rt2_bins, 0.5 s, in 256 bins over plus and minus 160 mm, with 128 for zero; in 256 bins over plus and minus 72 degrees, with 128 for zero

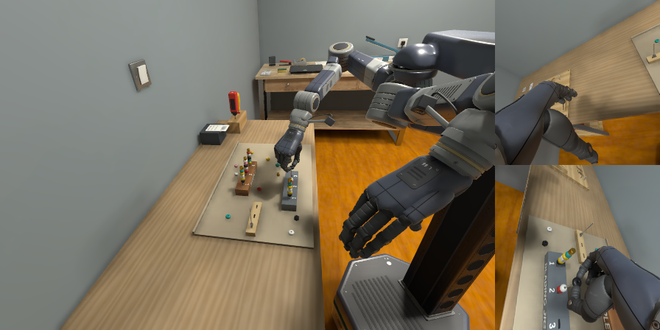R 449 -214 916, 0 0 -100, 77 63 0, 6, tips 18 31 106, 18 60 108, 6 43 69, -9 41 62, -21 40 56. L 442 229 1088, 0 0 -100, -100 0 0, 96, tips 15 12 123, 21 -106 124, 4 -106 125, -13 -107 122, -28 -104 102. Base. Camera 669 457 1402, -9 -83 -55, -98 15 -8

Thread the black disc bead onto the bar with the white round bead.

0 129 127 119 128 128 128 245 128 128 128 128 128 128 128 128 128 128 128 128 128 128 128 128 128 128 128 128 128 0 128 128 128 128 128 128 128 128 128 128 128 128 128 128 128 128 128 128
